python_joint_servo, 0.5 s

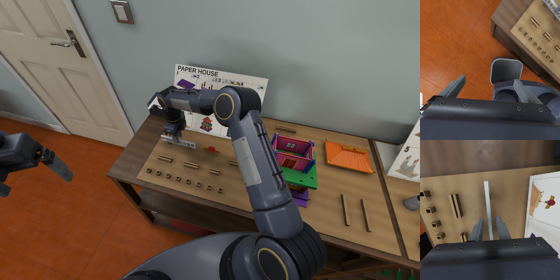R joints -13 66 8 57 -29 66 -26, 609 -38 72, 0 0 -100, 84 -55 0, 28. L joints -17 -8 -8 100 -21 91 9, 324 279 362, 0 0 -100, 0 -100 0, 110. Torso joints 479. Base. Camera 46 -21 727, 60 -18 -78, -29 -96 0
right.servo_j([-0.221, 1.152, 0.141, 0.997, -0.509, 1.151, -0.459])
right.gripper.move(0.028)
left.servo_j([-0.293, -0.142, -0.133, 1.750, -0.364, 1.590, 0.165])
left.gripper.move(0.110)
torso.move(0.479)
base.move(0.000, 0.000, 0.000)

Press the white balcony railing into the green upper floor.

right.servo_j([-0.210, 1.199, 0.130, 1.002, -0.517, 1.097, -0.454])
